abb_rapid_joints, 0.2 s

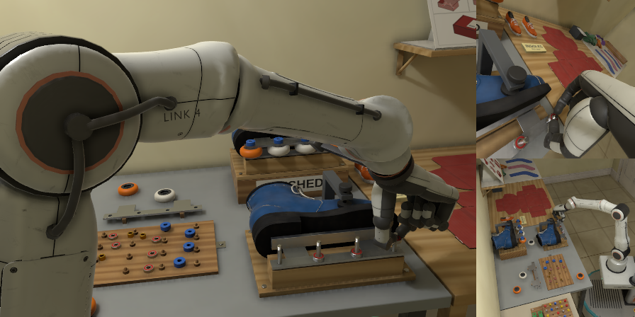R joints 40 8 103 -12 35 -5, 550 -388 84, 2 -1 -100, 74 -67 2, 5, tips 25 46 155, 26 82 156, 9 64 89, -15 61 80, -31 59 72. Torso joints 318. Base. Camera -110 -239 516, 90 20 -38, 19 -98 -5
MoveAbsJ [39.8,8.1,103.1,-12.1,35.5,-4.5], vmax, fine, tool0;
g_MoveTo 5.2;
Set_thumb [24.7,46.4,154.6];
Set_index [25.6,81.9,156.4];
Set_middle [9.4,63.9,89.4];
Set_ring [-14.7,60.8,79.8];
Set_little [-31.4,59.1,72.1];
Set_torso [318.4];
Set_base [0.0,0.0,0.0];

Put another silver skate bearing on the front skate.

MoveAbsJ [39.7,9.4,104.9,-11.9,32.7,-3.2], vmax, fine, tool0;
g_MoveTo 0.2;
Set_thumb [28.2,75.0,140.0];
Set_index [31.0,55.4,140.5];
Set_middle [9.4,64.0,90.1];
Set_ring [-15.0,61.1,79.6];
Set_little [-30.8,59.1,71.9];
Set_torso [317.5];
Set_base [0.1,0.0,0.0];
